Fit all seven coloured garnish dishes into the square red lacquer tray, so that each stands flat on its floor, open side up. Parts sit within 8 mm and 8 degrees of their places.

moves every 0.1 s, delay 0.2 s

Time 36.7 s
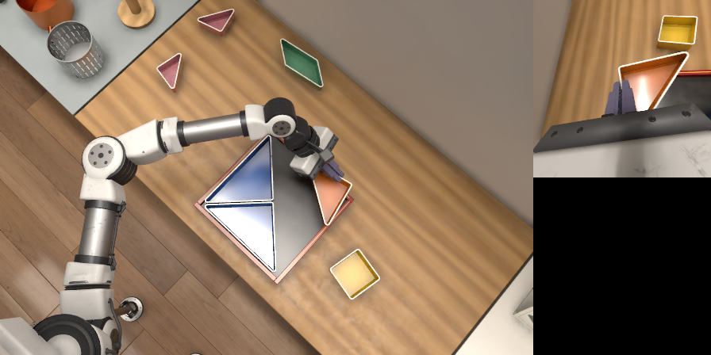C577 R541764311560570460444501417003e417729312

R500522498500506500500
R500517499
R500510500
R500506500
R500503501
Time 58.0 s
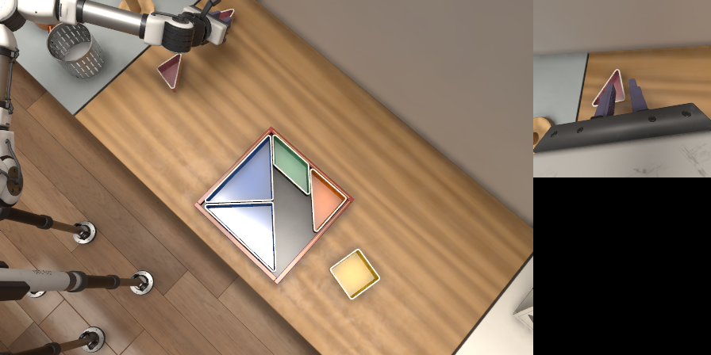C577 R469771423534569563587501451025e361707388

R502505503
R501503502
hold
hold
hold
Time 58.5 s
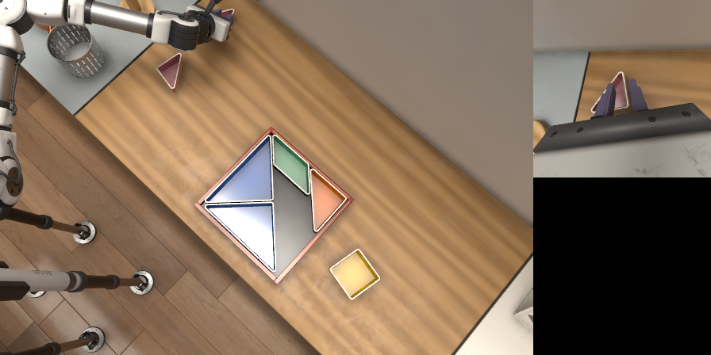C577 R469775426533569564589501454025e363711389

R501506499
R501513499499501499500
R501518499
R500517500
R501513499
R500509500
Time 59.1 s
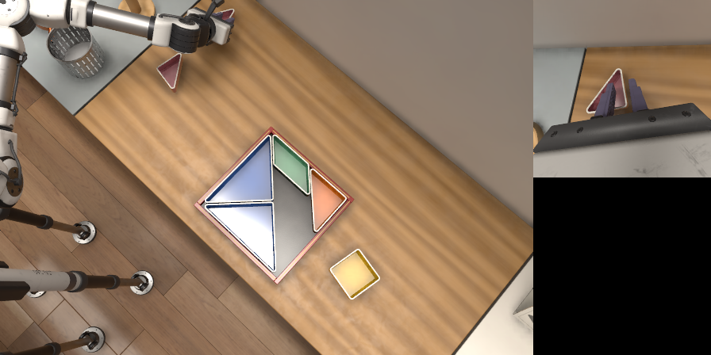C577 R470779426534570563588500453025e363714390

hold
hold
R500500500
R500500500500500500475
hold
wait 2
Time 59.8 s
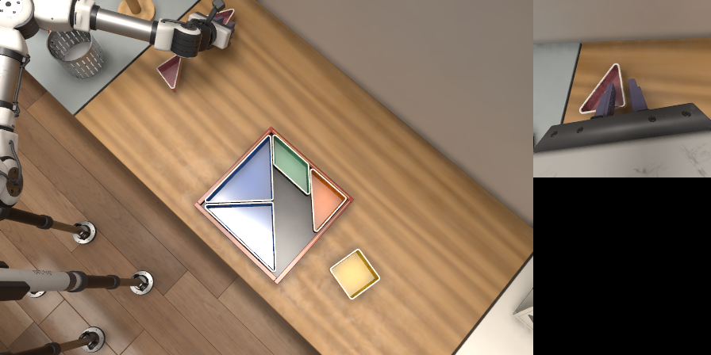C577 R470783426534570563588500453025e363716390

hold
hold
hold
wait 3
R500493500
R500484500e500487498
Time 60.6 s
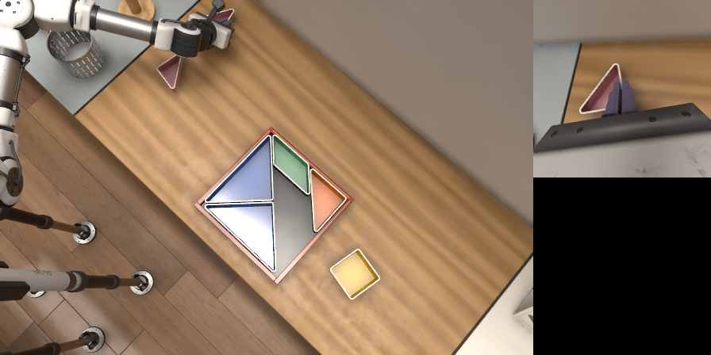C577 R470783426534570563588500453003e363716390

R500472500
R501464497
R505462483500504500500
R511467467500508500500
R515479454501511500500
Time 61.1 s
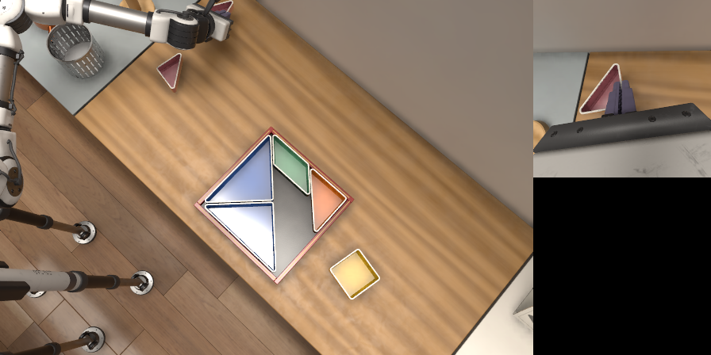C577 R470771425534570563588500452003e362710389

R518490447500513500500
R520498443500514500500e511493497
R520499442500514500500
R519500443500514500500
R519500443500514500500
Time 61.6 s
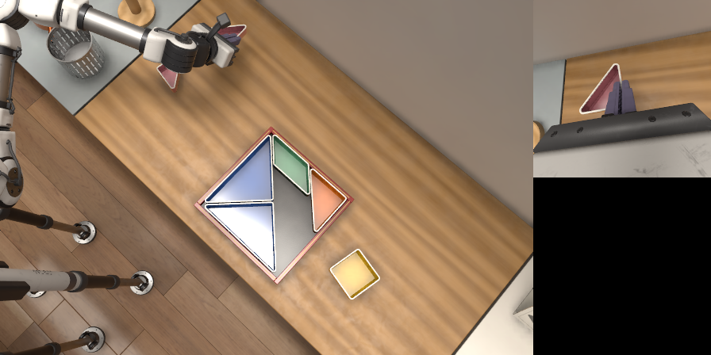C577 R479763399547569554576500435003e365703387

R519501443500514500500
R519500442500514500500e523498495
R519500442500514500500e524497494
R519500443500514500500e526499493
R519500443500514500500e527501492
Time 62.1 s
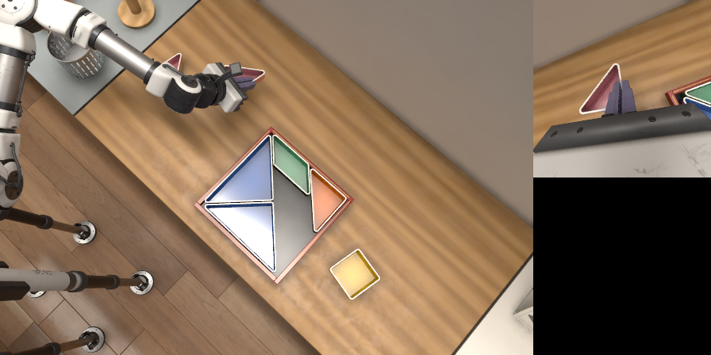C577 R489763369559569541557500418003e375703385

R519499443500514500500e529501490
R518499442500514500500e530503489
R518500442500514500500e531502487
R518500442500514500500e532502485
R519500442500514500500e533504483
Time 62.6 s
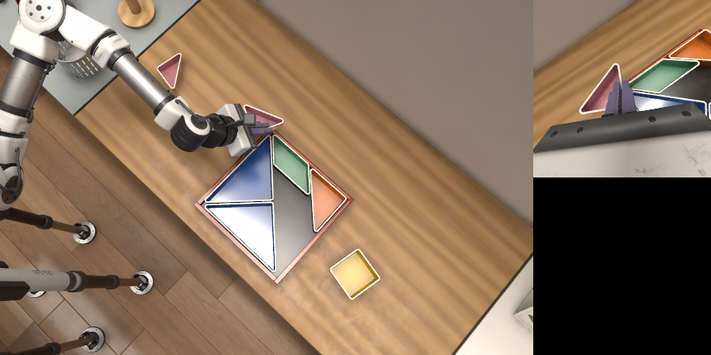C577 R499763339568569525535500406003e390703381

R519501443500514500500e532505482
R518502445499513500500e531504480
R514505454499511500500
R510508466500508500500
R506511480500505500500
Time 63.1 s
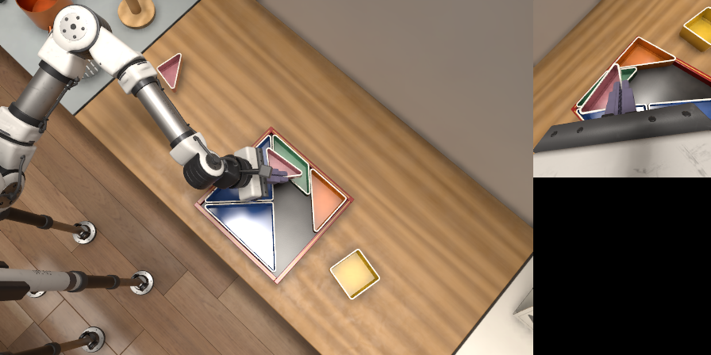C577 R509764309571570508511500401003e407705372

R503511489500503500500
R501509497
R500506500
R500503500
R500501500
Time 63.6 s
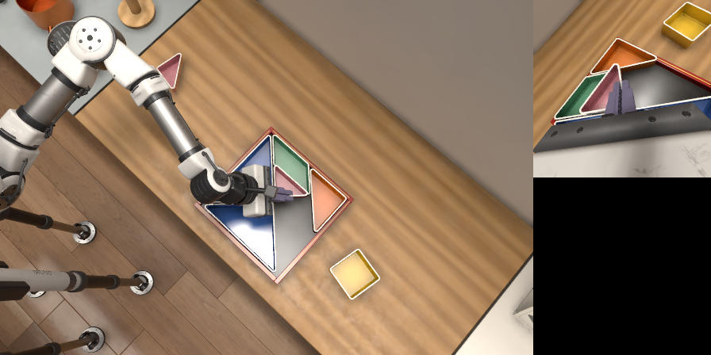C577 R512769302572570503504500400003e413709368

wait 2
R500501500
R500503500500501500500
R500505500
R500505500
R500505500
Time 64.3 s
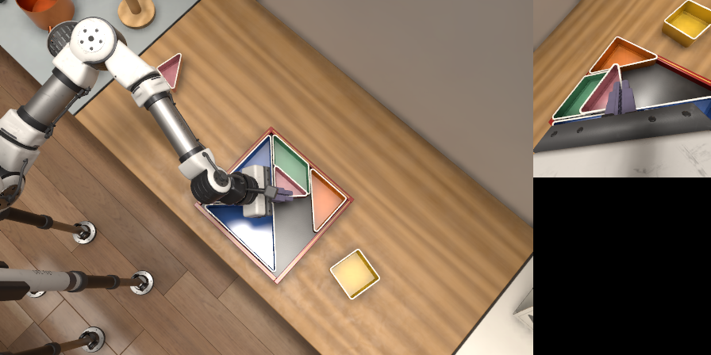C577 R512771302572570502504500400003e413710368

R499506500500500501500
R499506500
R500506500
R500506500
R500506500
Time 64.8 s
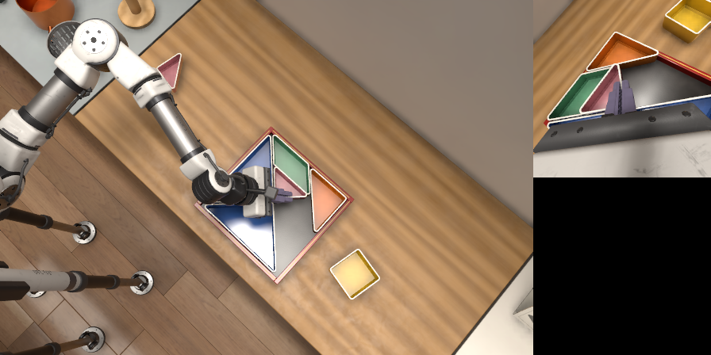C577 R511774302571570502503500400003e414712368

R500505499
R500505500
R500505500
R500506500
R500506500
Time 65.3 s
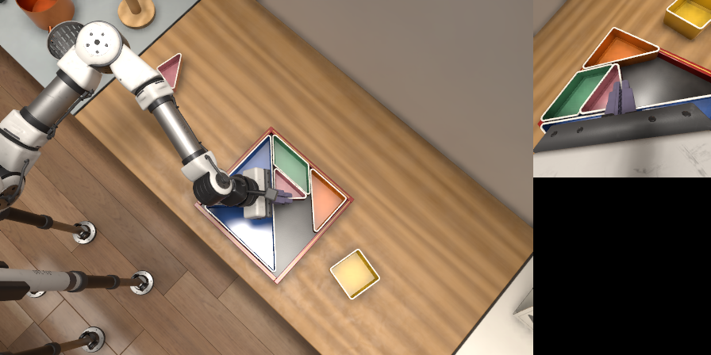C577 R511777302571570502503500400003e414714368

R500506500
R500505500
R500505500
R500504501e501500499
Re500499500
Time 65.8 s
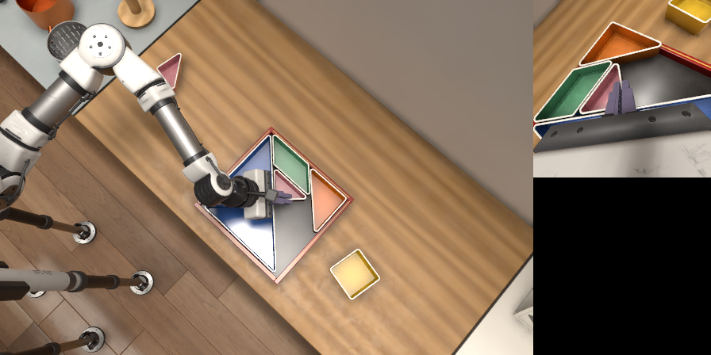C577 R511780301571570502503500400003e415716368

hold
hold
R500502500500500500512
hold
hold
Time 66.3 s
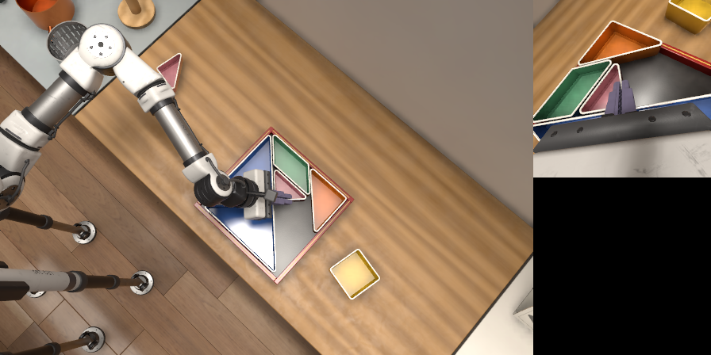C577 R511780302572570502503500400003e415716368

hold
R500497500
R500490500
R501481499
R504473493500504500500e499480496
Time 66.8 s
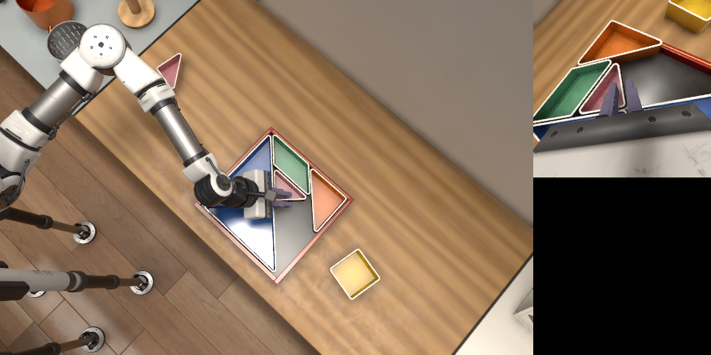C577 R511780302571570502503500400015e415716368

R508472485500509500500
R514480476500514500500
R518490469500518500503
R520496466500520500500
R519498466500520500504
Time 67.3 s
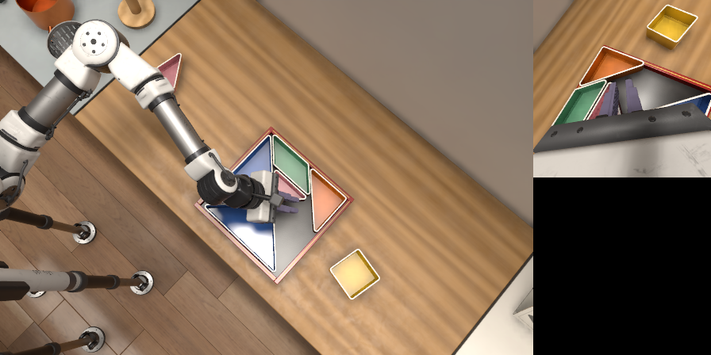C577 R516769294571570492488500401015e415709366

R519500466500520500500e516503484
R519500466499521499500e517503482
R519499466499521499500e517509482
R518499466500520499503
R518500466500520500500
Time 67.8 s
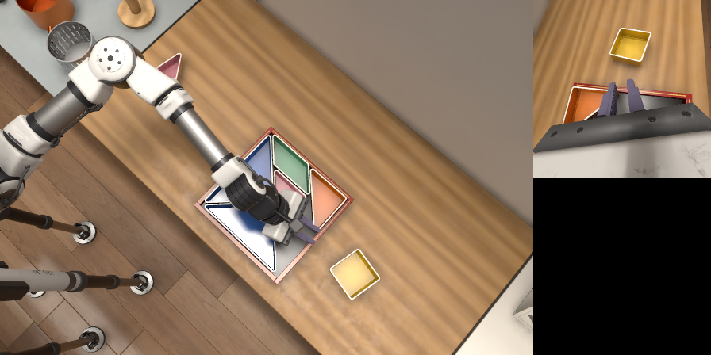C577 R526768277564569466453500412019e423710358

R519500466500521500500
R520502465499521499500
R519506465499519499500
R517512470500515499500
R514515476500510499503
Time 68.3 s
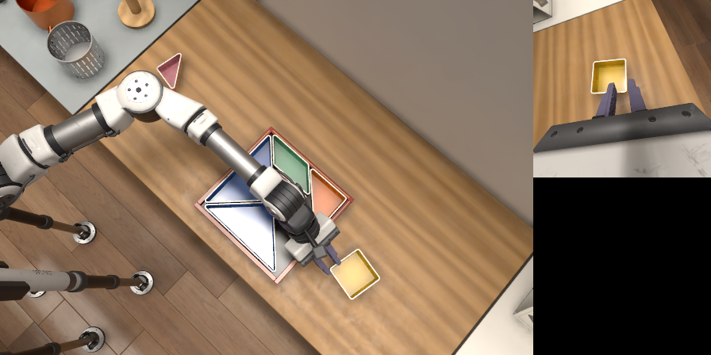C577 R537768259548569445425500434022e434723345

R510514484500505500500
R506510491
R502506497
R501503499
hold
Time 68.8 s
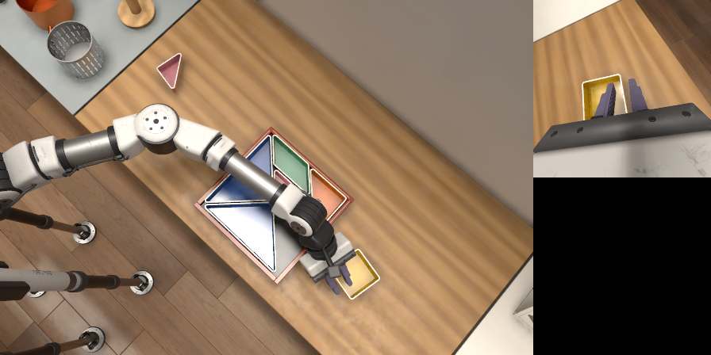C577 R543774249541569440417500444025e441732331

hold
hold
R501505502
R502511502500499499500
R502516502
R501516501
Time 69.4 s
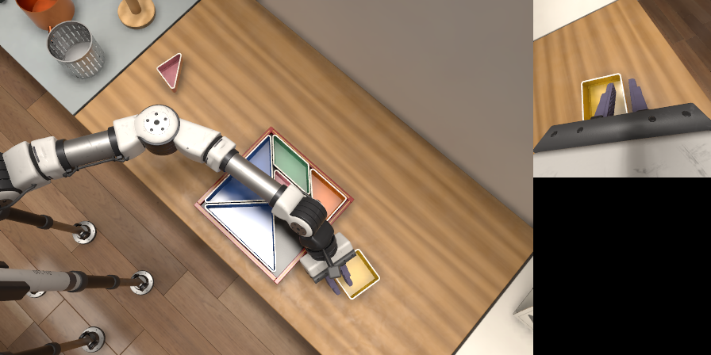C577 R543776249541568440417500444025e441733330

R500512500
R500508500
R500504500
hold
hold
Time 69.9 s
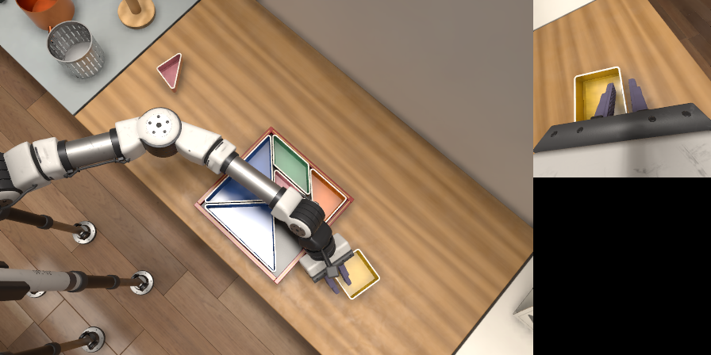C577 R543783250542568440418501443025e441737330

R500500500500500500476
hold
hold
hold
hold
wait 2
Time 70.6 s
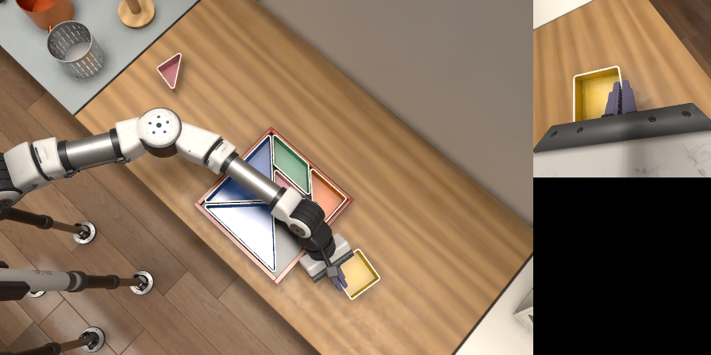C577 R543783250542568440418501443003e441737330

hold
R500493500
R500485500
R500474500
R499466501500499500500
R494460507500493500500
R488462514500487500500
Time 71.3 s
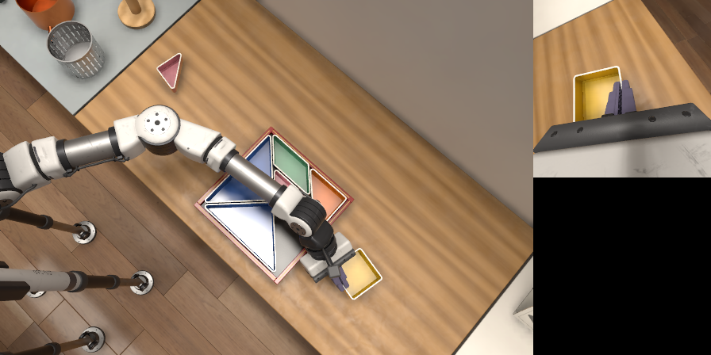C577 R543775250542568440418500443003e441734331

R483475521500480499500
R479490524501476500500
R476498526500474500500
R476500527500473500500
R476500528500473500500e485471511
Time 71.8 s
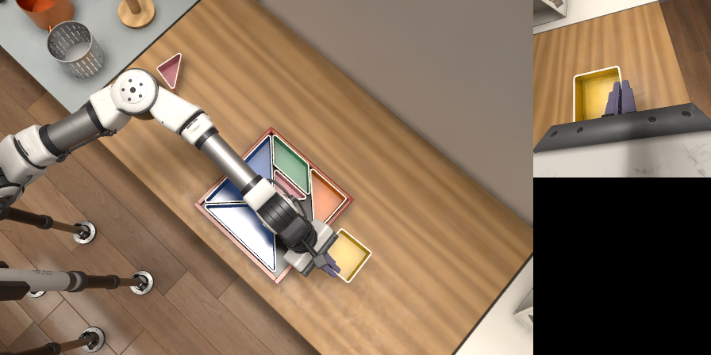C577 R535763259558568456439501420003e435714343

R477500527500473500500
R477500527499473500500e492500512
R478500526499474499500e495505510
R481503523500478500500e498505506
R486508517500483500500e501503501
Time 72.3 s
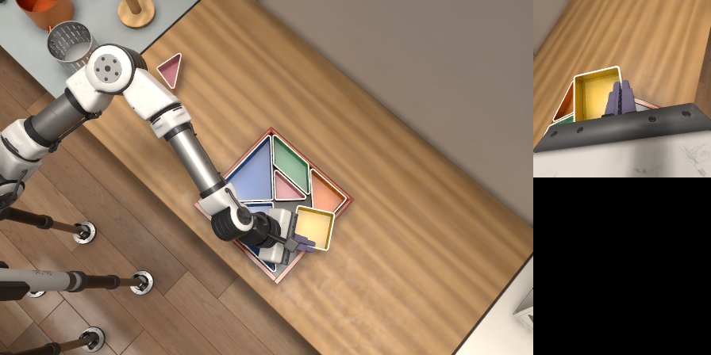C577 R522763273572568487482500402003e427701349

R492512510500489500500
R496513505
R498509502500498501500
R499506500
R500503499
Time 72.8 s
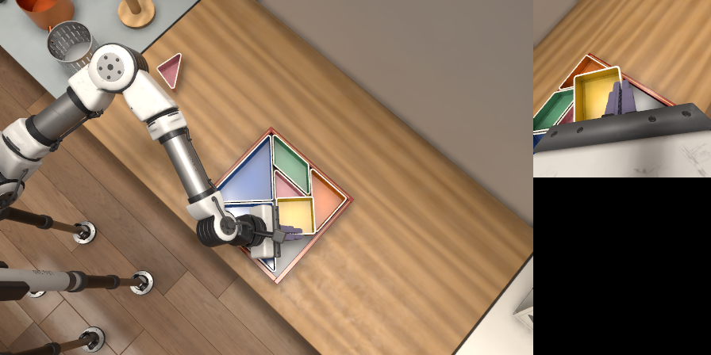C577 R517768279573568503504500400003e427703351

hold
R500500500
R500500500
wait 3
R500501500501500500500
R499503500
R499505499501501500500
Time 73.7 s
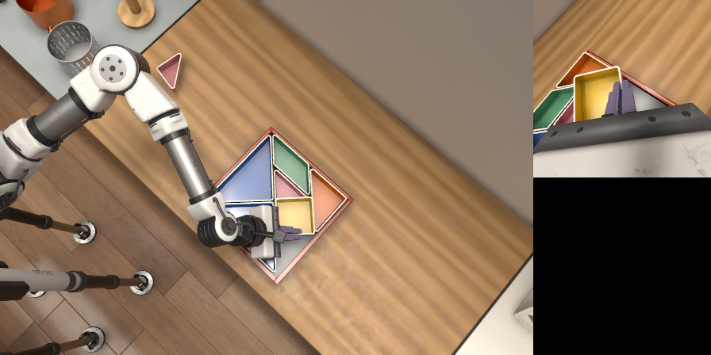C577 R517769279573568503504500400003e427705351

R499506500
R500506500
R500506500
R500505500
R500505500
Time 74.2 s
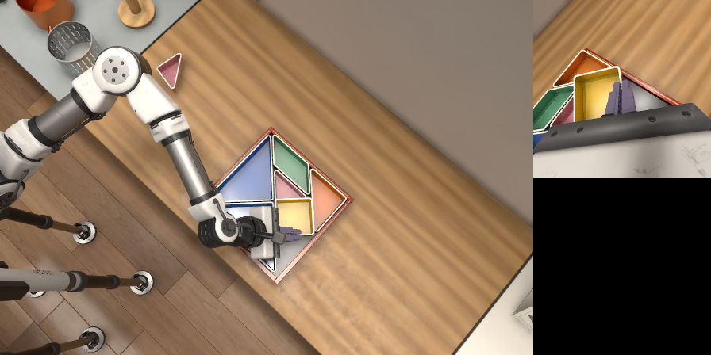C577 R516772279573569503503501400003e428706351

R500505500
R500506500
R500506500
R500505500
R500505500
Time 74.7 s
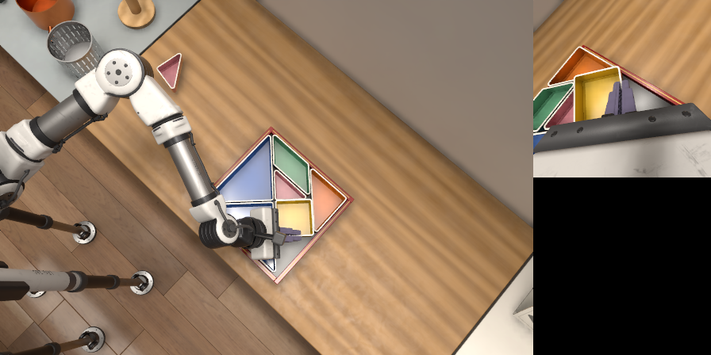C577 R516775279573569503503501400003e429708351

R500505501
R500506501
R500506500
R500505500
R500504500
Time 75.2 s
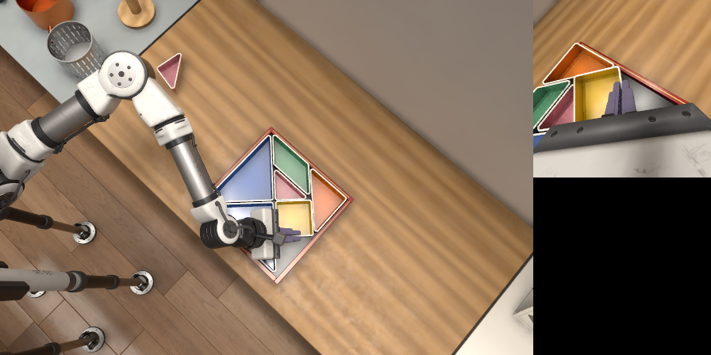C577 R517779279573569503503501400003e429710351

R500503500
hold
hold
R500500500500500500511
hold
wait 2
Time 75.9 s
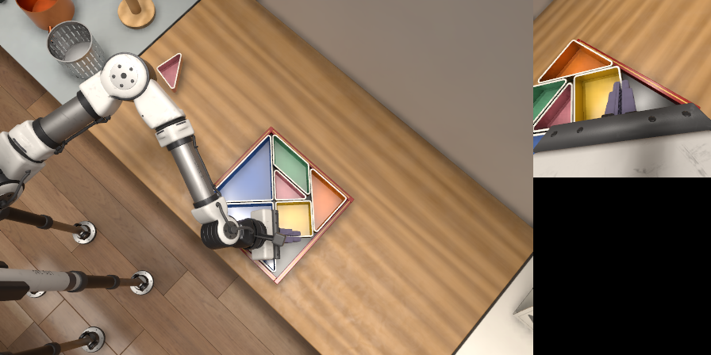C577 R517780279573569503503501400003e429712351

hold
R500493500e499492498
R499484501
R495475507500497500500
R491472516500494500503
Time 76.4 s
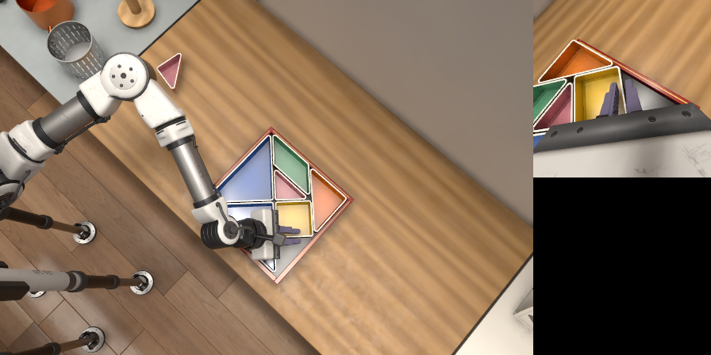C577 R517779279573569503503501400014e429711350

R484479531500489501500
R478488546500484501500e480483518
R476495553500481501500
R476498555500480501504
R476500555500479501500e479508525
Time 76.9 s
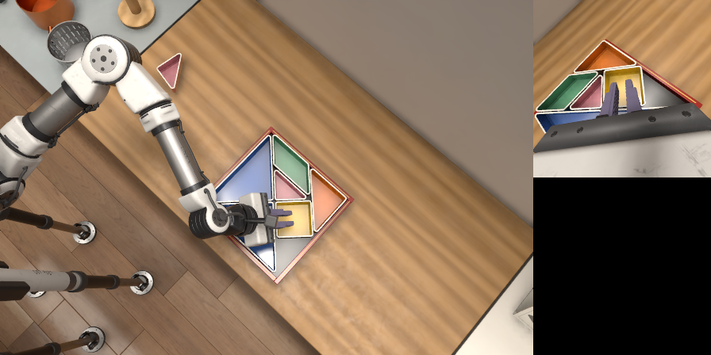C577 R510768291571569514518501402014e422702356

R476500556500479501500e479512525
R474500555500480501500e477504522
R472500554500480501500
R468500552500481500503
R466500551500481500500
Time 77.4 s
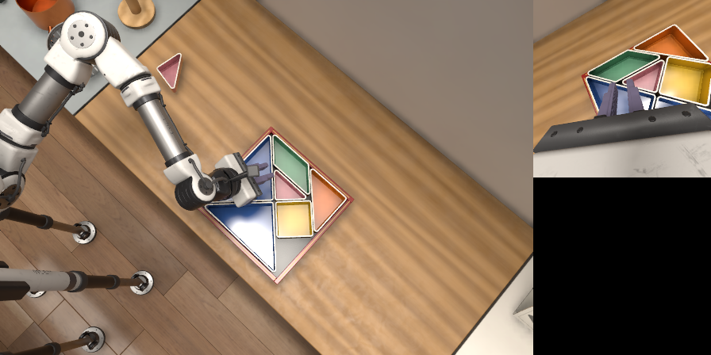C577 R497768320561570537552501414018e410703368

R464499549499482501500
R463499547499482501500e467493516
R460500546500482501500
R459500545500483501500
R458500543500484501500
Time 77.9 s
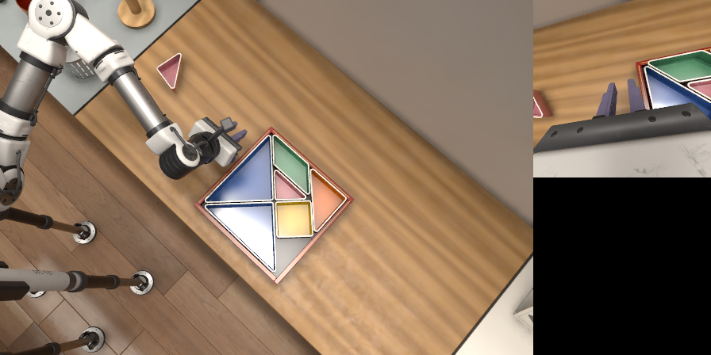C577 R479767346545571554577500436021e394700378

R458500543500484500503
R458500542500484500500
R457500541499484501500e459494507
R458502542499484501500
R461505542500485500500
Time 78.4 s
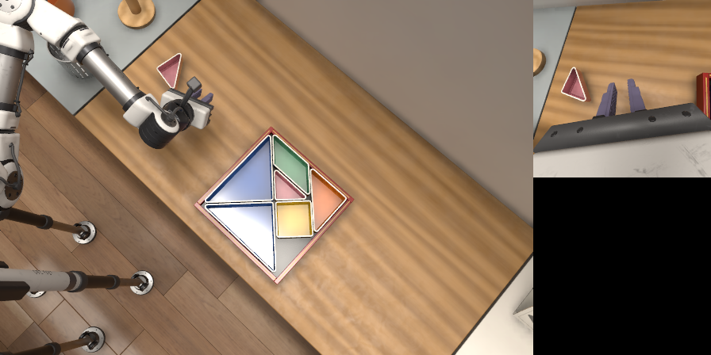C577 R457767368527572564592501461021e374699384

R470511538500488500500
R480514531500492500500
R490514520
R497511511
R500507505500499500500
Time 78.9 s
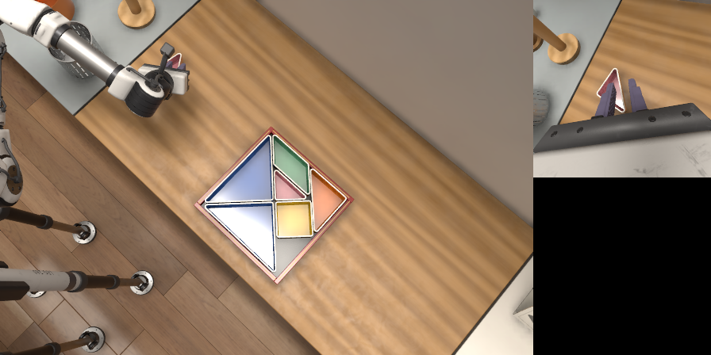C577 R439771388511573568599501483024e356699386

R501503503
R501501501
hold
hold
hold
